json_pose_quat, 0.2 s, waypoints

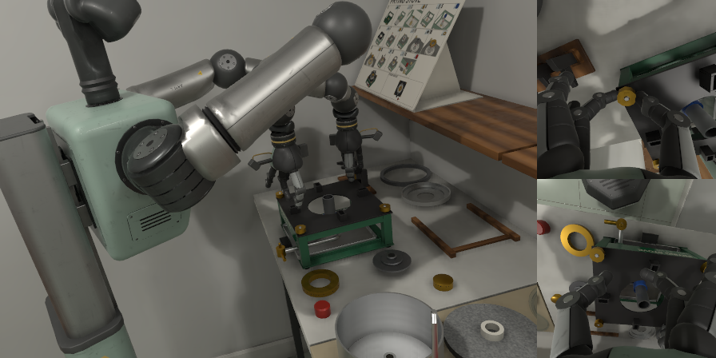R 420 -34 975, 0 0 -100, 19 98 0, 38, tips 0 -29 144, 23 102 129, 0 27 146, -23 100 131. L 688 35 921, 0 1 -100, -75 -66 0, 20, tips 0 20 144, 23 -78 145, 0 -18 145, -23 -77 145. Base. Camera -124 -856 1448, 47 80 -38, 81 -56 -17
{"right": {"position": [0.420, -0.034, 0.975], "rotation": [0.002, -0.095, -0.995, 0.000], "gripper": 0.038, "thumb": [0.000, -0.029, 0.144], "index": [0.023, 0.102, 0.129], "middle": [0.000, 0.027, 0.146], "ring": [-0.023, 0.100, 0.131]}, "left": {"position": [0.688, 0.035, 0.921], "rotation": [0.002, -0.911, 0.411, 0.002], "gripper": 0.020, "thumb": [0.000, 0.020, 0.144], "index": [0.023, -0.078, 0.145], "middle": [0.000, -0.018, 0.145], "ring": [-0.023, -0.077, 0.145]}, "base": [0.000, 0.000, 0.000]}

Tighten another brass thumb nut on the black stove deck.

{"right": {"gripper": 0.039, "ring": [-0.023, 0.103, 0.129]}, "left": {"position": [0.689, 0.036, 0.921], "rotation": [0.001, -0.908, 0.418, 0.000], "gripper": 0.006, "thumb": [0.000, -0.003, 0.134], "middle": [0.000, 0.015, 0.128], "ring": [-0.023, -0.078, 0.145]}}
